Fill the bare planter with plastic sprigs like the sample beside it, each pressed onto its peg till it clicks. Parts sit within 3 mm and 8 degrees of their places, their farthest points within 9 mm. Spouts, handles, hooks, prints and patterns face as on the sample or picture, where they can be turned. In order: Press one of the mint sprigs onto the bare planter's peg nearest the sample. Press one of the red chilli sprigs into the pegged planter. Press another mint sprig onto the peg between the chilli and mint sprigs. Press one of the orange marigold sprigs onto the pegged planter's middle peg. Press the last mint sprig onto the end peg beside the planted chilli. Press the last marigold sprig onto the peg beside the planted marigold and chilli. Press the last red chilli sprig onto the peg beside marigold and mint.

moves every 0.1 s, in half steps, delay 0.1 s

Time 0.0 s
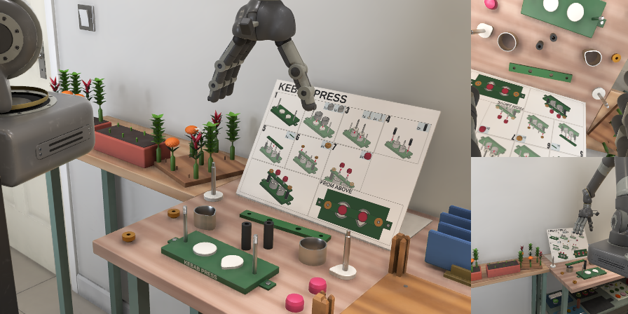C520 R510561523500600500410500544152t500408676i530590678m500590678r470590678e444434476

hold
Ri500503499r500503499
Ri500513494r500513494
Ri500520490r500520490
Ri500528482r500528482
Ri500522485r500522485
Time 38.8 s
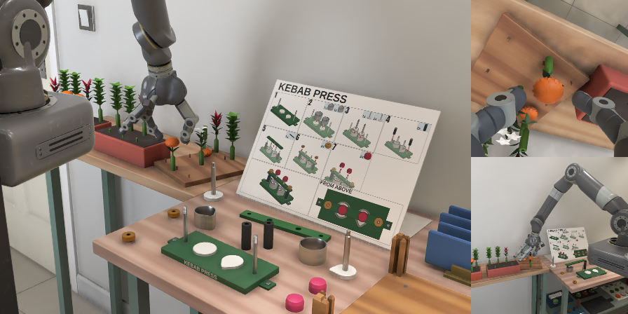C520 R456611612509597524407500536051t500462676i530625657m500536678r470624658e442468533

R502508499t500513500m500487500
R499504498
R499502498t500513500m500487500
Rt500502499i500499501m500497499
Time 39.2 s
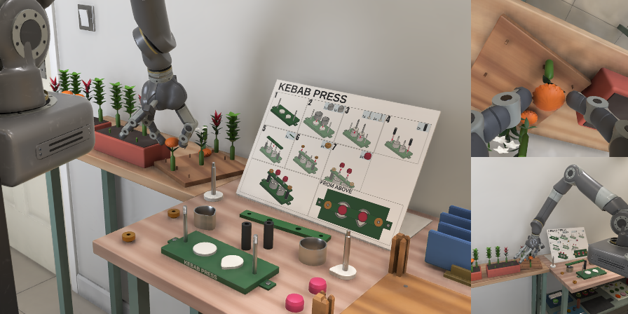C520 R456614612509597524407500536034t500470677i530625657m500527679r470624658e442469534

Rt500501499i500495505m500496498r500498502
Ri500493506r500497503
Ri500493506r500496503
Rt500502499r500496503
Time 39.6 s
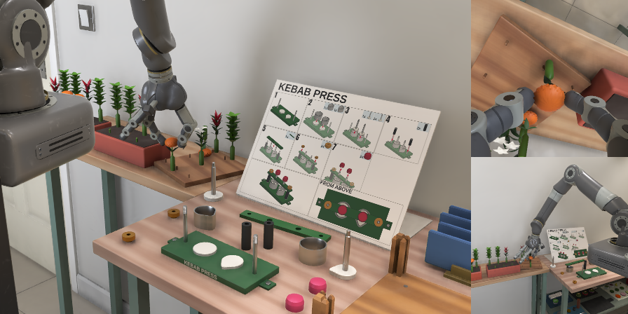C520 R456614612509597524407500536032t500471676i530622660m500526678r470622659e442469534

R500498500i500496503
R500488500t500504499m500496499r500495504
R498478501
R493468504i500497502r500495503
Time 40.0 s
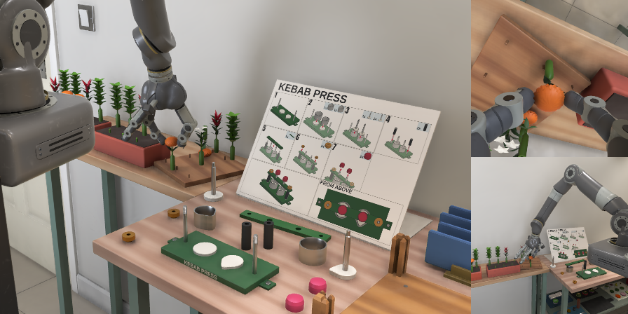C520 R456613612509597524407500536031t500471676i530616664m500526678r470618663e442468534

R486462512
R470454529500504500500
R453448543500506500500
R440444553500508500500
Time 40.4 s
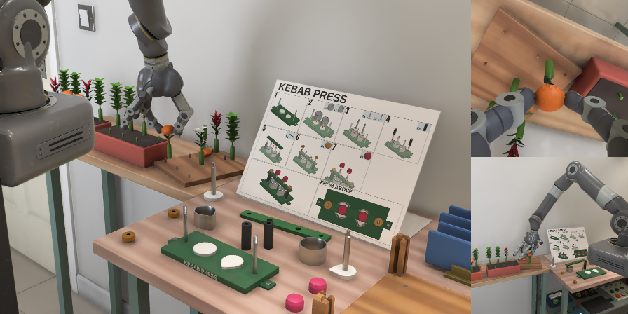C520 R452604615509597524407500537031t500472676i530613666m500526678r470613666e439464532

R435444556500508500500
R435444559500508500500
R436448560500508500500
R432454562500510500500
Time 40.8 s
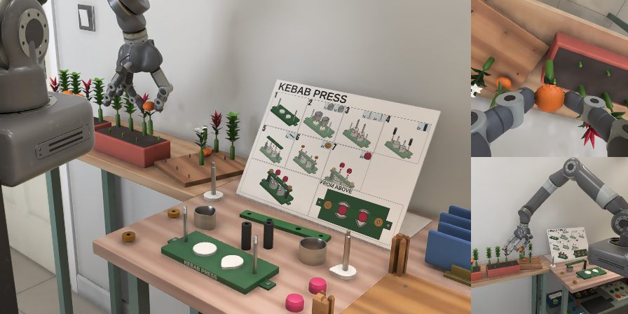C520 R438592627511597524409500542030t500472676i530613666m500526678r470613666e429463534

R429464562500510500500
R436488558500508500500
R447514549500506500500
R465542532502504499500
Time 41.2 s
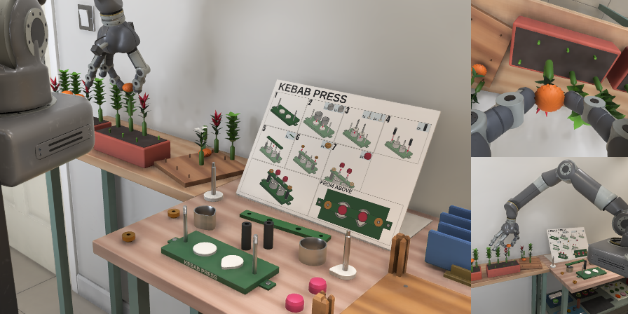C520 R423584640512597522413500549030t500472676i530613666m500526678r470613666e420468540

R479556519502502499500
R491548508
R498532501
R502514499
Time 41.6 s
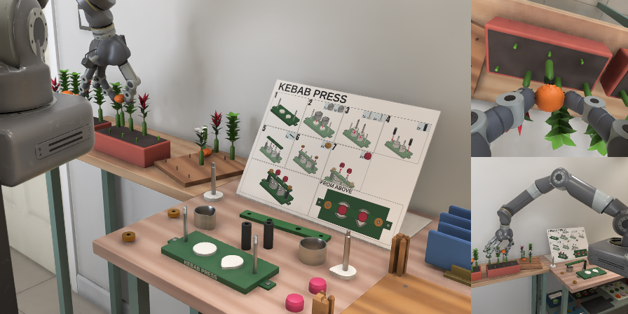C520 R418595646513597522414501551030t500472676i530613666m500526678r470613666e415477546

hold
hold
hold
R500502500
R499506498
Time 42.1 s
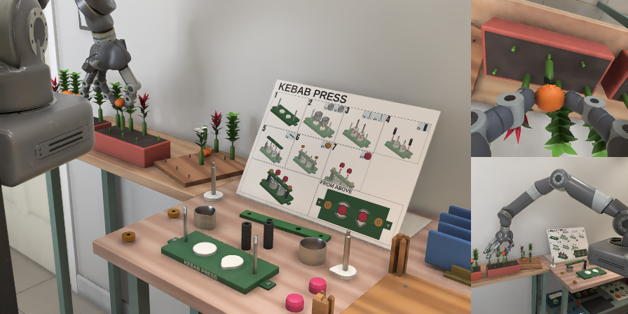C520 R418597646513597522414500551030t500472676i530613666m500526678r470613666e415478546

R498508497
R498508497
R499508498
R500510500
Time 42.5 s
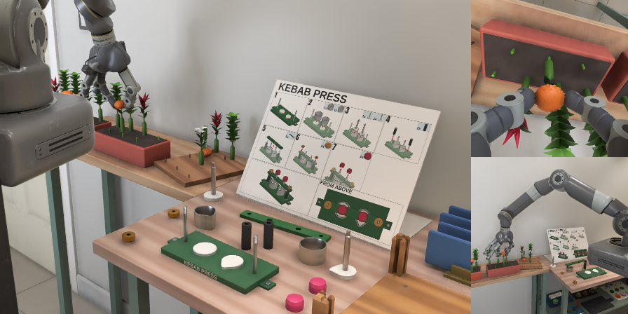C520 R417598645513597522414500551030t500472676i530613666m500526678r470613666e415479546

R500512500
R502512499
R502508499
hold
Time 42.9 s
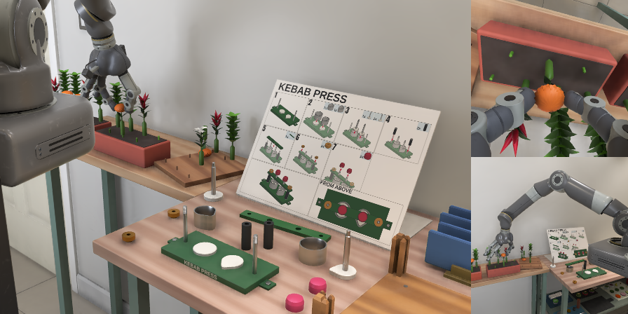C520 R417601645513597522414500551030t500472676i530613666m500526678r470613666e415480547

hold
hold
R500504500t500505498m500490497
R500510500t500509497i500496503m500484495r500496503
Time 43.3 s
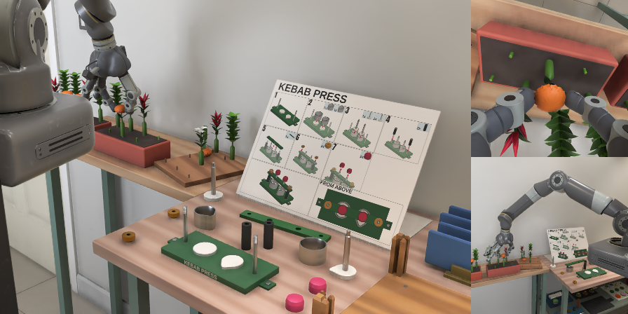C520 R418601645513597522414500551031t500472676i530613666m500527678r470613666e415480547

R500512500t500512496i500492505m500480493r500494504
R500512500i500492505r500493505
R499516498i500492505r500492505
R499518498i500492505m500482494r500492505
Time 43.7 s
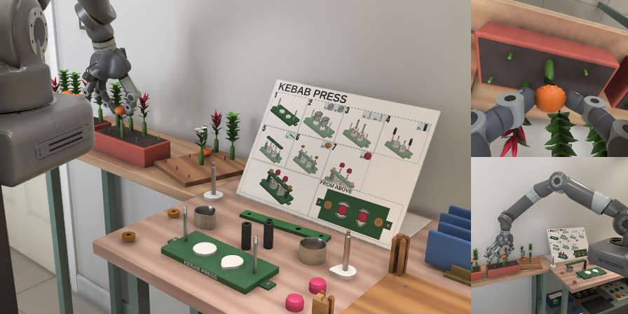C520 R418603645513596523414500551030t500473675i530607670m500526678r470608669e415481548

R499518498i500493504r500492505
Rr500492504
hold
Ri500498501
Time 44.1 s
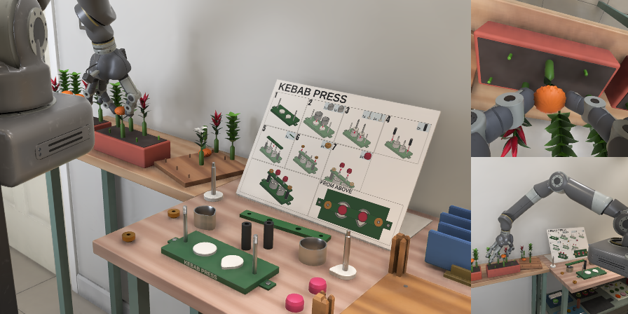C520 R418603645513596523414500551030t500472675i530599675m500525677r470599675e415481548

R499516498
R499510498
R499502498
R499496498i500499500r500499500
R500492500
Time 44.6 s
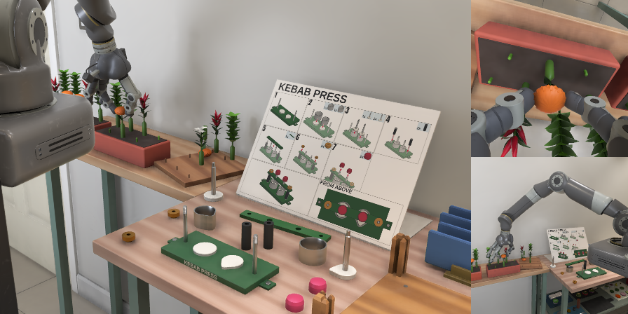C520 R418603645513596523414500551030t500472675i530598675m500525677r470596676e415481548

R498492501
Ri500498501
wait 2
R500496500t500506498i500500499m500491497
R500500500t500501500i500501499m500501500
Rt500499500m500502500
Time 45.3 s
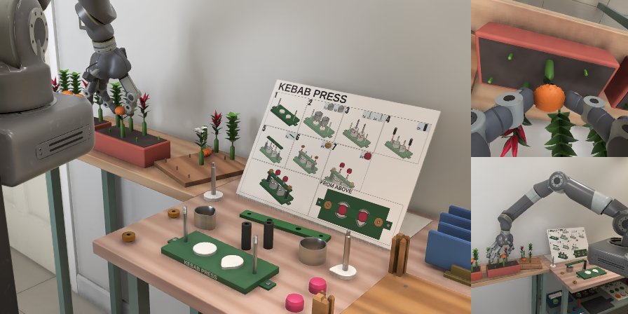C520 R418602645513597522414500551030t500471676i530595676m500525678r470594676e415481547

R499498498t500497500m500503500
R499490498t500496500i500501500m500503500
R502476499t500492499i500509496m500508500r500509496
R508454498t500492499i500518490r500516491
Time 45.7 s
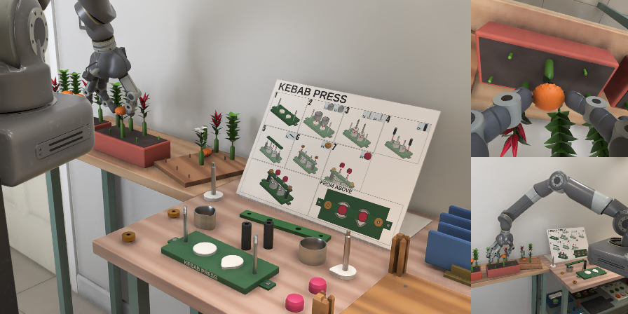C520 R417601645513597523414500551037t500468676i530596675m500528678r470594676e415480547

R519436493t500495500i500519488m500506500r500517491
R542428489500496500500i500516489r500516490
R567434484498494501500i500513490r500513491
R588454481498492501500i500509493r500512491
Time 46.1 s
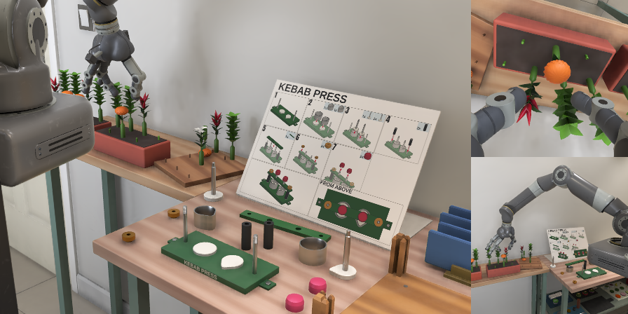C520 R422588644513596523413500549050t500461676i530615665m500535678r470612667e418472542

R597478481500490500500i500506495
R601498479500490500500r500505496
R603508478500490500500
R604512479500492500500
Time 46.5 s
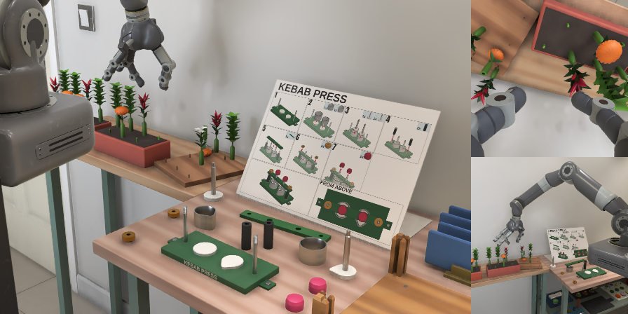C520 R443582640511596524410500543051t500461676i530624658m500536678r470624658e431467537

R604514479498492501500
R601514479500490500500
R603514478500490500500
R603516478500490500500
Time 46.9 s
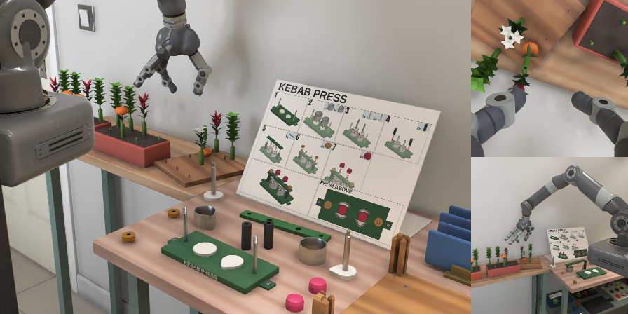C520 R466585635509597524407500536051t500461676i530624657m500536678r470624657e445469533

R601518479500492500500
R587524482500492500500
R570524485500494500500
R545524490502496499500
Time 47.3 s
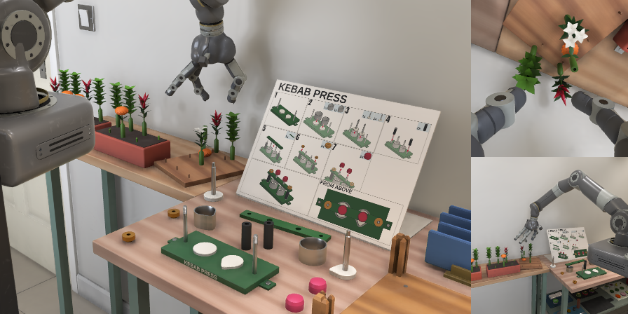C520 R488589631507597525404500529051t500461676i530624657m500536678r470624657e458475530

R520520495
R506510499
R502504499
hold
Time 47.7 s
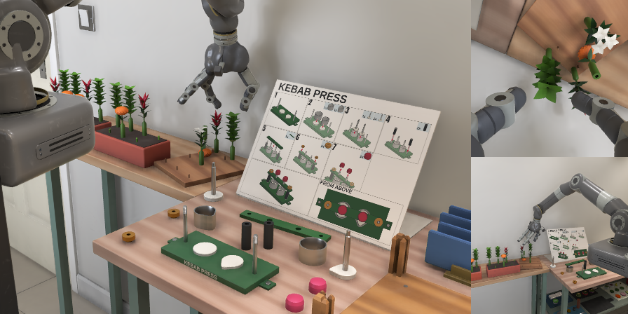C520 R494593629507596525404500527051t500461676i530624657m500536678r470624657e462478530

R500500500
hold
R501504506
R504508511498500501500
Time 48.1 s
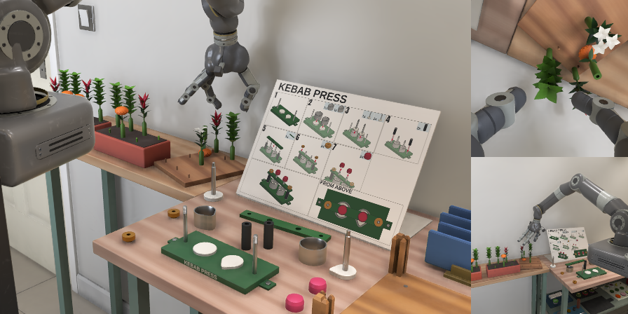C520 R494594629507596525404500527051t500461676i530624657m500536678r470624657e462478530

R505518516
R505524520
R503526512500498500500
R500524504
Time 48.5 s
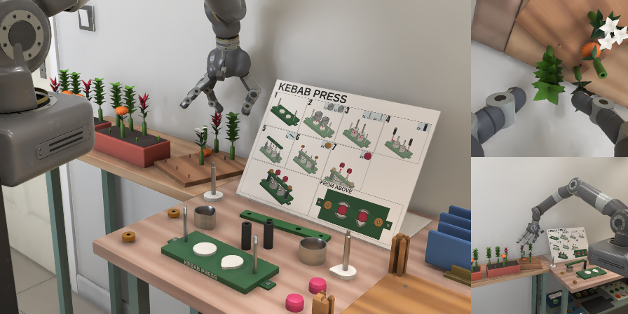C520 R495598633507597524404500527051t500461676i530624657m500536678r470624657e462484533

R500520500
R500514500t500505500m500496500
Rt500512500m500488500
R499504498t500512500
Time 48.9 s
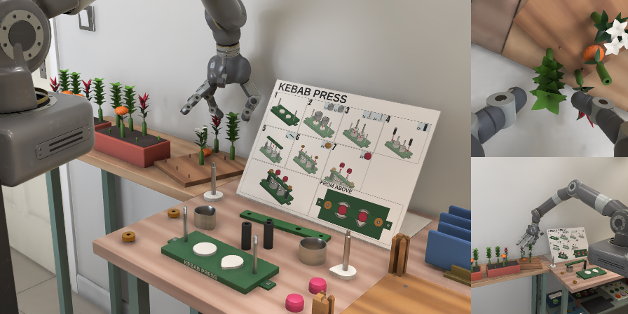C520 R495602633506597525404500527048t500463676i530624657m500534678r470624657e463487534

Rt500513500m500488500
Rt500502500m500499500
Rt500501499i500497503m500497499r500498502
Ri500494505r500496503
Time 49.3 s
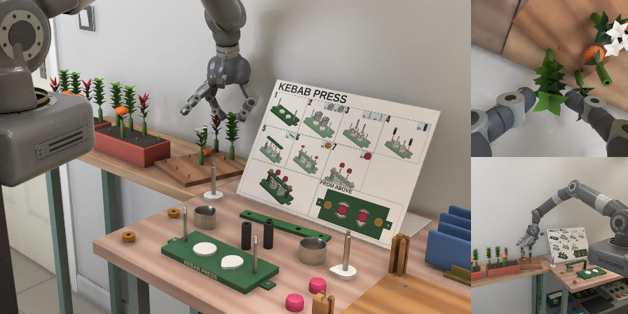C520 R495602633507597525404500527032t500472677i530624657m500527679r470624657e463487534

Rt500504499i500493506m500493499r500495504
Rm500494499
R500498500i500494504r500494504
R500490500r500494505
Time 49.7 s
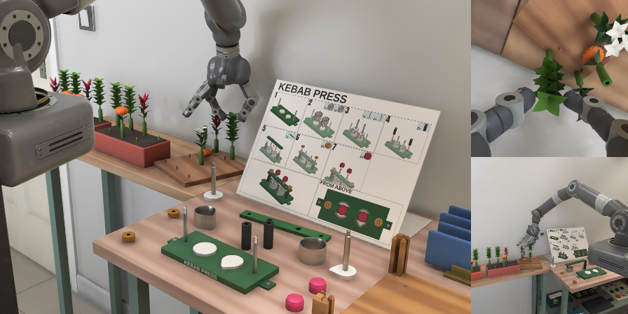C520 R495602633506597525404500527030t500472676i530618663m500525678r470619661e463487534

R500478500
R498456501
R494436501
R480422502500496500500i500500501r500501499
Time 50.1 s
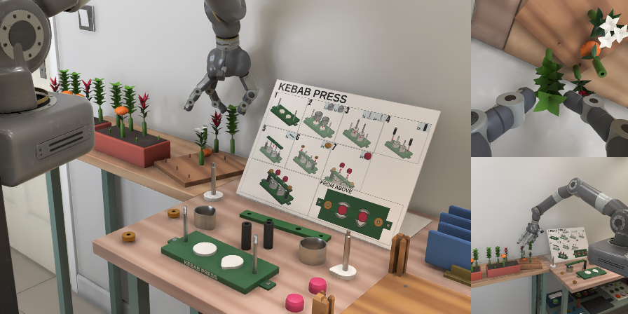C520 R495595633507597525404500527029t500472676i530613665m500525678r470614666e462484533

R464418505500492500500
R443428510500490500500
R424444512498486501500i500499500r500499500
R413466513498484501500i500502498r500498501
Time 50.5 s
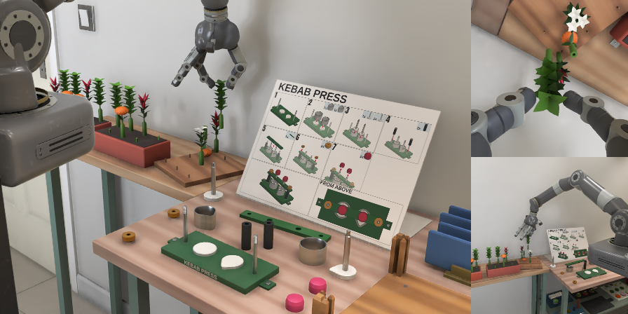C520 R485579635505596526402500520029t500473676i530614666m500525678r470615665e458474530

R407482515500482500500i500502498
R405496516500482500500i500499500
R403502517500482500500
R407512515500482500500
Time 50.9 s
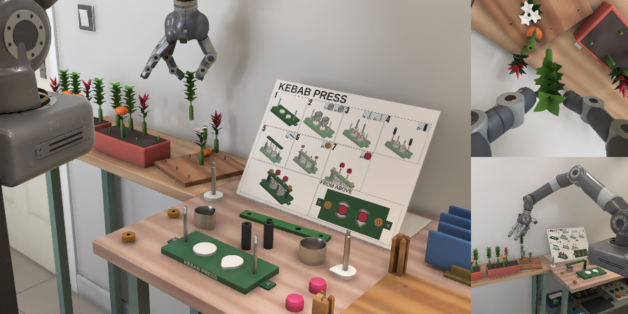C520 R464575638502597526400500506029t500473676i530614665m500525678r470613666e450469530

R413520513500482500500
R429532509500486500500
R448538507500490500500
R471534505
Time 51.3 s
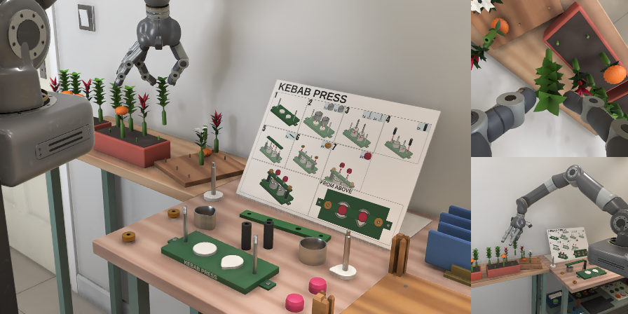C520 R446581640499597526400501494029t500473676i530612666m500525678r470613666e444470534

R489524502
R500512500
R502504499
hold
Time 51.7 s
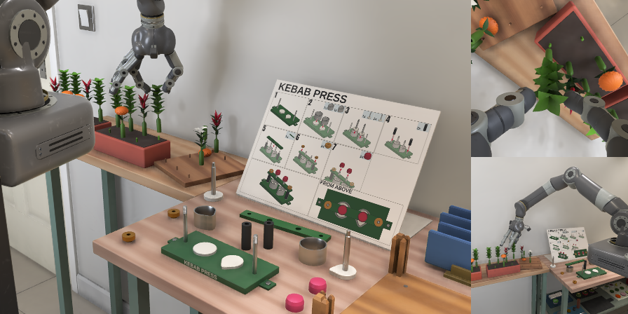C520 R443585641499597526400500493030t500472676i530612666m500526679r470613666e443472536

hold
R498500497
R499502494
R499504494
R499506494
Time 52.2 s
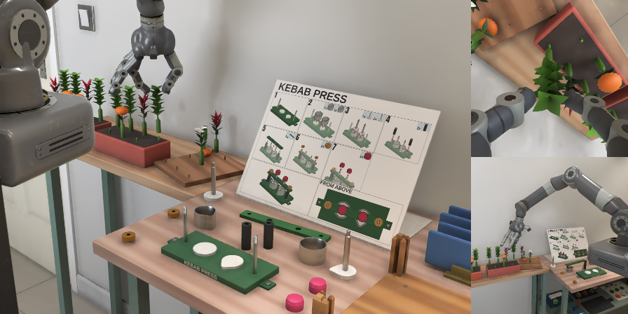C520 R443586640499597526400500493031t500472676i530612666m500526679r470613666e444472536

R500508496
R500510500
R500512500
R500512500
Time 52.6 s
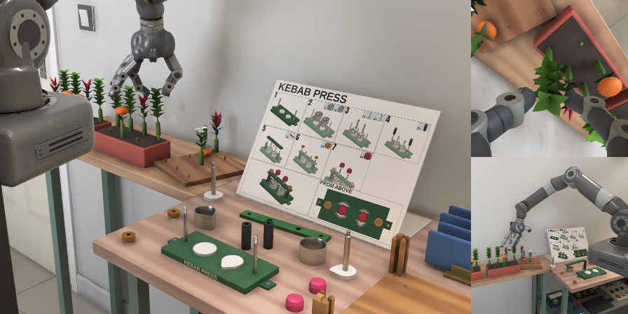C520 R443588640499597526400500493031t500472676i530612666m500526679r470613666e444472536

hold
hold
R500500500
hold
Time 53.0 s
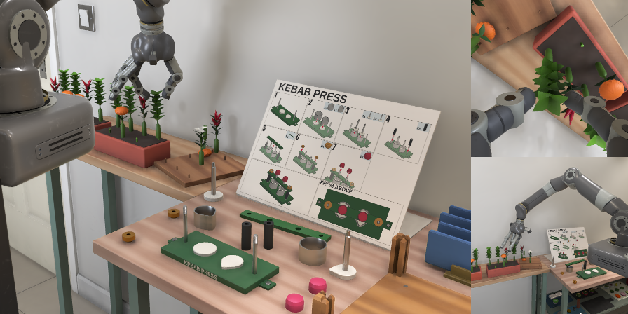C520 R443589640499597526400500493031t500472676i530612666m500526679r470613666e444473536

R500502500t500504498i500501500m500491497
R502506499t500508497i500499501m500486495r500498501
R502510499t500512496i500495504m500480493r500493504
R500512500t500513496i500492505m500480493r500492505
R500512500i500492505r500492505
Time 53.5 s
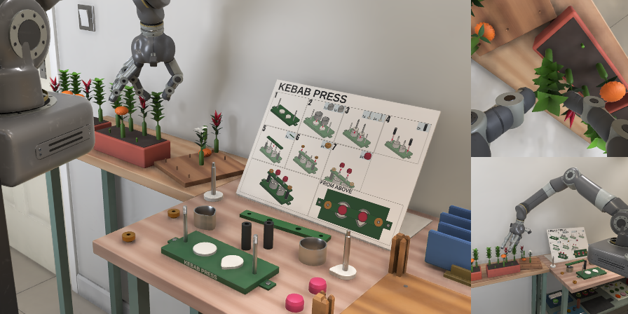C520 R443590640499597526400500493030t500472676i530612667m500525678r470611667e444473537

R499516498i500492505r500493504
R499520498i500492505r500492504
Ri500493504r500492504
hold
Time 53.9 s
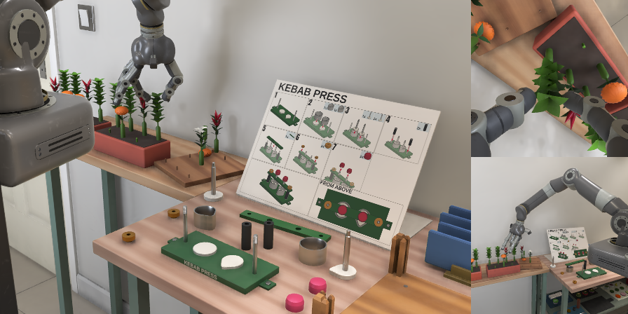C520 R443591640499596527400501493029t500472676i530602673m500525677r470602673e444474537

hold
R498508497i500498500r500497501
R498500497
R499496498i500498501
